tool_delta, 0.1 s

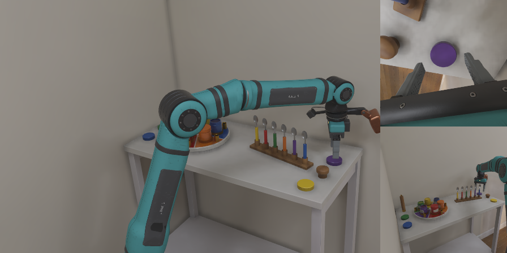R 432 777 1363, -1 100 0, 21 0 98, 73. Base. Camera 1690, -5 42 91, 99 11 0

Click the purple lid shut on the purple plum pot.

R500500501500500500500 B500500500
